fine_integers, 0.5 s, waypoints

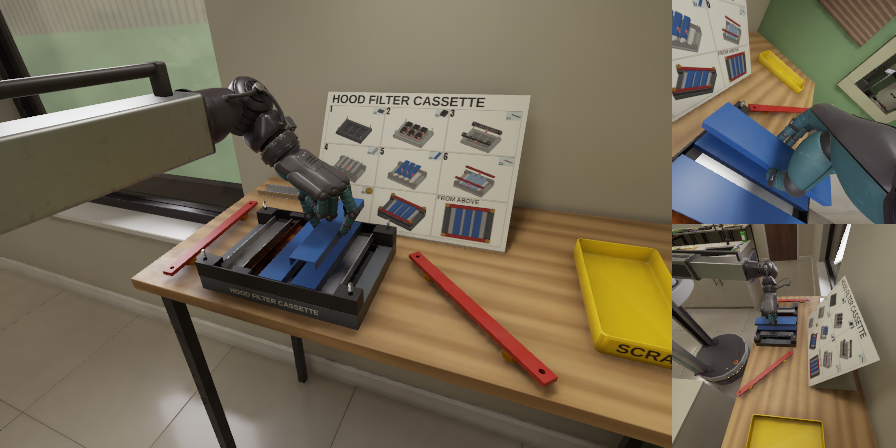R 702 -424 115, 1 -6 -100, -30 -95 6, 39, tips 15 19 122, 24 73 123, 6 73 123, -8 28 64, -17 31 57. Base. Camera 171 -512 425, 85 13 -50, 12 -99 -6
70160,-42388,11477,30461,-4629,257,3935,1495,1855,12175,2356,7254,12335,586,7326,12253,-752,2848,6425,-1674,3113,5661,0,0,0

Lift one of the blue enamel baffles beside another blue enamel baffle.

69247,-45511,7803,30472,-4580,388,2464,1544,2653,12076,2306,6803,12285,586,7076,12203,-769,2854,6273,-1621,3119,5732,-2,10,-2
